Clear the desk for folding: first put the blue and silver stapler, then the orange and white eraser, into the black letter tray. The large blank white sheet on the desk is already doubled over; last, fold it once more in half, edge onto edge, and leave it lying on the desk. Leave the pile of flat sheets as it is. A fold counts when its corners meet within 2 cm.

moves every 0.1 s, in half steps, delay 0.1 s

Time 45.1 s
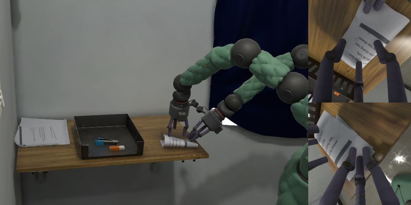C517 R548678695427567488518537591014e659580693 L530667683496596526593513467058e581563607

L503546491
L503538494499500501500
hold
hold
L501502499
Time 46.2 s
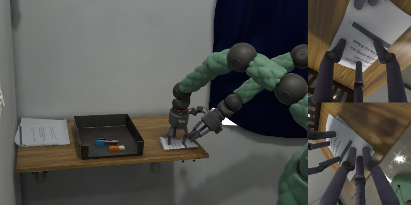C517 R548678695427567488518537591014e659580693 L530675681496597524593512467058e578567609

L498484473500500500490
L497496469
L497508475500500500493
L498520484
L500528492
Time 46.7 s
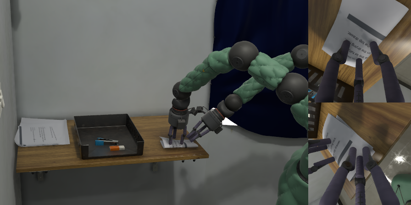C517 R548678695427567488518537591014e659580693 L530674677496597524593512467042e579565606

L501532496
L501528499
L501522499
L501518499
hold
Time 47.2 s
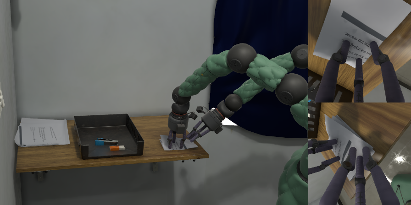C517 R548678695426567488518537591014e659580693 L530678676496597524593513467043e577567606

hold
L503506500
L503494500
L501482499500500500500
L497474497
L482474496
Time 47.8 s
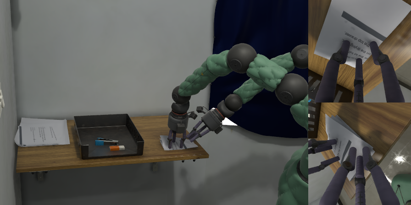C517 R548678695426567488519537591014e659580693 L530677676496597524593512467042e578567606

L467482493
L469500492
L480518495
L491526497
L497526500
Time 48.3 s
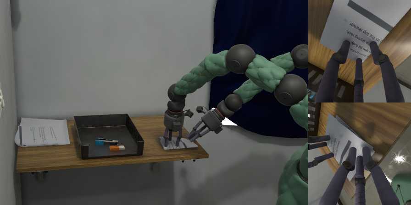C517 R548678695427567488519537591014e659580693 L525676675496597524594512467042e576568606

L500520500
L501516499
L501516499
hold
hold
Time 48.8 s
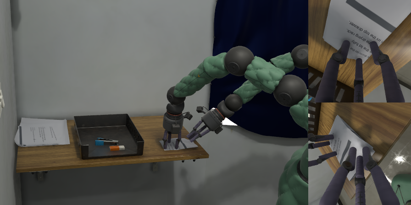C517 R548678695426567488519537591014e658580693 L524678675496597524594512467043e575570606

R501486499 L501494499
R504466499500500500532 L503472497
R508444500 L504444487
R520426500 L508420474
R537418502 L514404449
R545416505 L515406431
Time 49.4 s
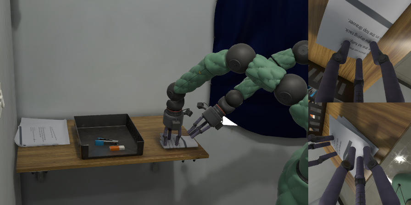C517 R549671695426567488519537591023e661574693 L525672674496597524594512467042e578566604

R544428507 L515424428
R535444504 L512444439
R523466503 L508466460
R513482501
hold
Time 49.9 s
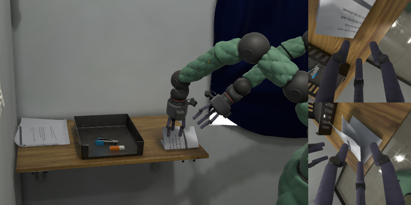C517 R556658696426567488519537591046e669563694 L527658662496597524593513467042e584556593

hold
hold
hold
hold
hold
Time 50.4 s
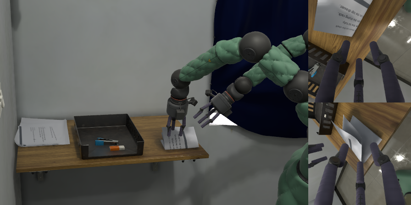C517 R557658696426567488519537591046e669562694 L527657661496597524593512467042e584555592

hold
hold
hold
hold
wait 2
R503504500499500504500 L506500506507500501525
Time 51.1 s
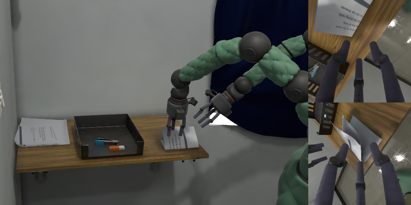C517 R557658696426567488519537591046e669562694 L527657661496597524593512467042e584555593

R504512499499500513500 L509504514514500503500
R506522497496500521500 L516510524524500504500
R506528494496500530500e532586467 L520512531533500504500
R507534493493498535500e517578483 L522514535538500507500
R506536494493500538500e499560501 L522514538540500508500
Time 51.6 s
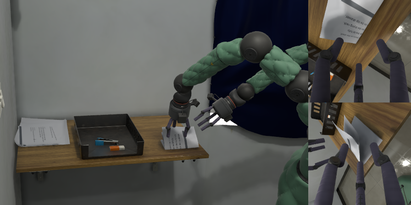C517 R557662696420558486514541590046e673571691 L529659665494593537593518468067e585555591

R506536500495502540500e483548517 L522514538540500508500
R506534503496502538500e475544526 L520514537538500507500
R506532503498502537500e471542530 L519514532537498505500
R507532501496502535500e466550531 L517514531537498505500
R507530499496502533500e464554531 L517514531538498507500
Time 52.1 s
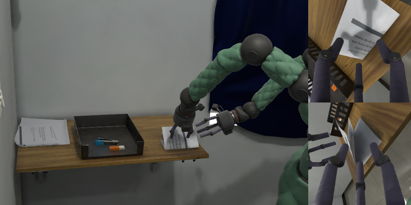C517 R558669695408535483502547588046e671581693 L533663673491580560592530475067e585556588

R508526500496502530500e468550530 L513518530533500507500
R507520499496502524500e472540526 L510526530524500507500
R506512500e480530517 L506530528510500504500
Re487518510 L502528527497500500500
L499522524489500497500
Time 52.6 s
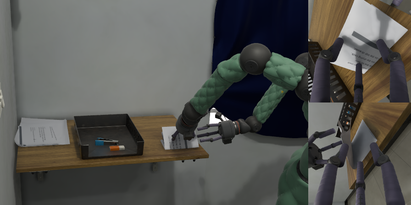C517 R559674695403519484495549587046e666589698 L535668679488569572591536481067e585564588

L500516523486500497500
L500510517487500499500
hold
hold
L501498499
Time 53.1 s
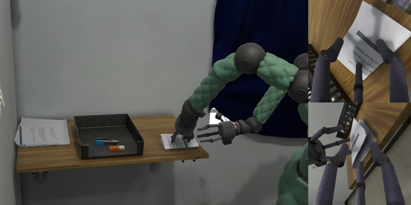C517 R559674695403518484495549587046e665590698 L535671682489574566592533478067e582565594

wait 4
R500498497
hold
hold
R501496499
hold
hold
L501494499501496501500
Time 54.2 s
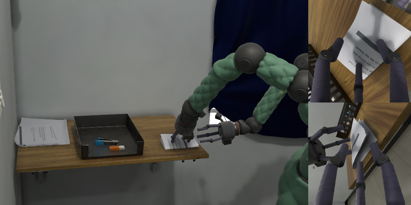C517 R559674695403518484495549587046e665590698 L535671682489574566592533478067e581565594

R499496499 L501494496503494500500
R487496499501498501500e480502512
R473498496e465506516
R462498496500496500500e455506520
R459500496500496500500e452502523 L501496499
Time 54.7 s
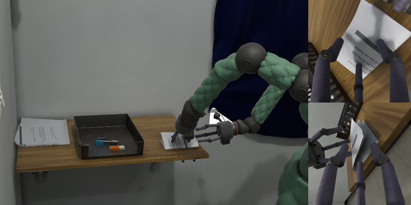C517 R556674695403518483494549587046e663590699 L535671682487573567592534480067e582564593

R466502498e462506516
R476508496 L503496500
R487512496 L503502506494500500500
R496514499 L502508510490500499500
R500510500500500500497 L499514513487500499500
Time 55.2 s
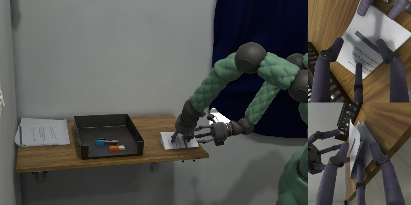C517 R550676694403518481492549587046e656591702 L535671682487574566592533480067e582564593

L499516513487498499500
R501506499 L499518510490498499500
R501506499500500497496 L500518508493500499500
R501506499500500497508 L499518507493500499500
L500516506493500499500
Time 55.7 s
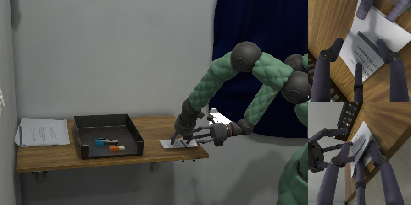C517 R550677694403517481492549587042e656592702 L534675685488579560593531478067e579564598

L500510506
L501506501
L503506497
L506506491
L506504489
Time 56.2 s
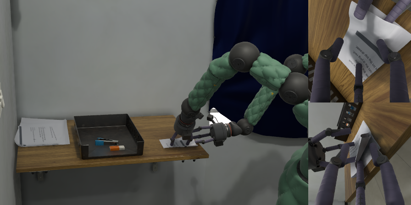C517 R550677694403517481492549587043e655592702 L534676685488581558593530477067e578565600

L507504484
L507504482
L507504482499500499500
L507504484
hold
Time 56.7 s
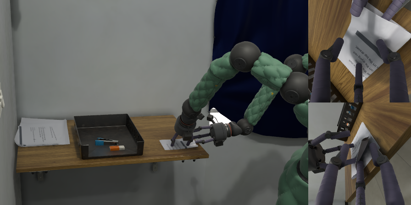C517 R550677694403517481491550586043e655592702 L535676683488581558593530478067e578565599

hold
hold
R500506500501498499500 L501496499500498500500
R497508503501496499500 L499488501500496500500
R497510503501496499500 L493482504
R499512501 L485476510
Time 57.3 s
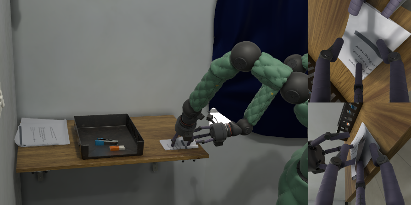C517 R549677694404517479490549586043e655593703 L535676682488581558593530478067e579564598

L479482516
L475490520
L482506516
L489516511500498500500
L496522504
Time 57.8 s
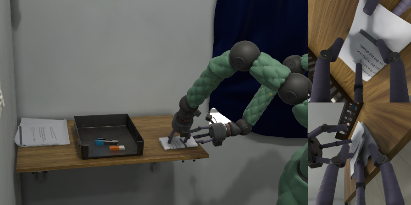C517 R549677695404516479489549586042e655593704 L531674685487581558593530479067e578564600

L499522501
L500518500
L501514499
L503514494
L504514490500502500497
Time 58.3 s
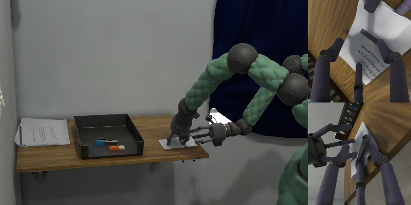C517 R549677695404516479489549587042e654594704 L530676686487581558593529480068e577567601

L504514487499502501508
L507514484
L507514482
L508514480
L508514477497502500500
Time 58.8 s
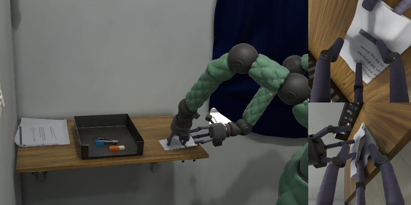C517 R549677695404516478489549586042e654594704 L530676685487580558593530481066e577566600

R504510499 L508514477
L508514474
L508514474
L508514480
hold
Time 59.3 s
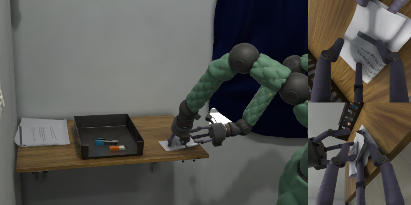C517 R549677694404515478488550586043e654594704 L531676682487580559594530481065e577566598

hold
hold
hold
hold
L501508496
L501502499
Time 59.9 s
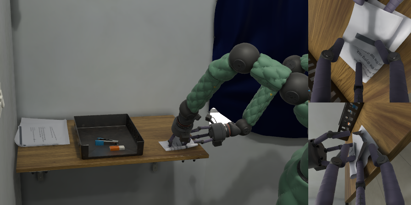C517 R549677695404515478488550586043e654594704 L531677681487580559594529481065e577566598

R506510500 L501494501
R506508500 L500486503
R506506500 L501476501
R504502499 L503466497
R504500499 L506458491
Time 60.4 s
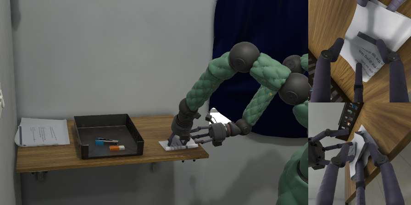C517 R549677695404516478488550586043e654593704 L531675682487581558593529480066e578565598

R504498499 L506456486
L505454483
L505460480
R504500499 L506470486
hold
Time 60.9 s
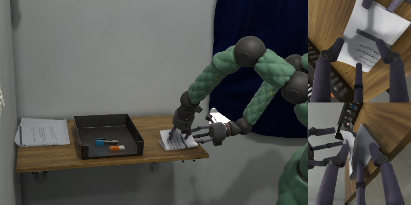C517 R549676695404517479489549586043e655593703 L532667679487581558593529479066e581559594

hold
hold
hold
hold
L491506489500492500500
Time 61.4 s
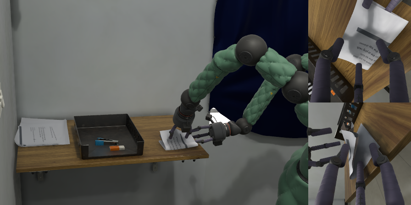C517 R549676695404517479489549587043e655592703 L532666679487581557593529479066e582558593

L483514480500486500500
L480524478500486500500
L483528483500488500500
L490530490
L496530496
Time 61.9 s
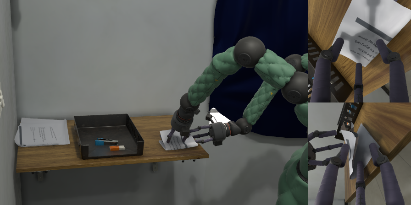C517 R549676695404517479489549587043e655592703 L529670676483581556595529486066e581559593

L500528500
L500526503
L500524503
L501522501
L500522500
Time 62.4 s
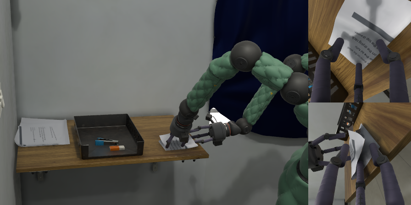C517 R549676695404517479489549587043e655592703 L528675676483581556595529487066e578563594

L501522499
R508496500
R514492503
R528488508
R540488511
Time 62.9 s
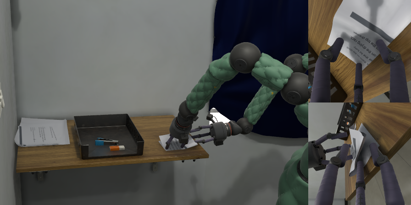C517 R550676695404517479490549587044e655592703 L528676676483581557595529487067e577565595

R548488514
R550490512
R537490508
R521494504
hold
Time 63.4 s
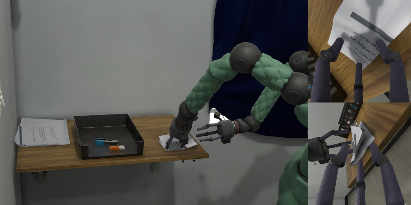C517 R559674697404517479490549587044e661589705 L528676676483581557595529487067e577565595

hold
hold
L504508499
L504498499
L504486499
L504474496
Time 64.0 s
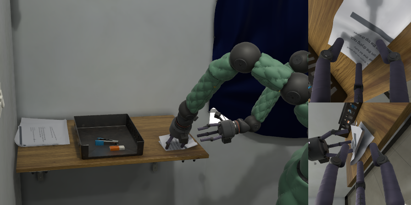C517 R559675698404518479490549587044e662588705 L528676676483581556595529487066e577564595

L504464496
L503460494500500503490
L504468490499500501460
L507480484500500500460
L508494483500500500460
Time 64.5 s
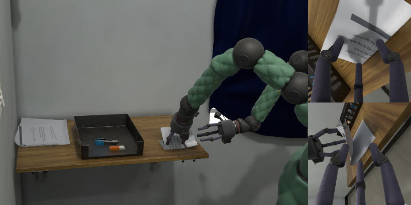C517 R559674697404518479490549587044e662588705 L528671675482581556595529487065e580561593

L505502483500500500460
L504508487500500500463
L503510491
L503516494
L501522499
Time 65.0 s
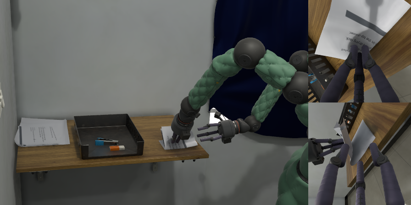C517 R559674698404518479490549587044e662588705 L529672673483581556595529487009e580560591

L500526500
L501528501
L501528501
L501524501
L501520501
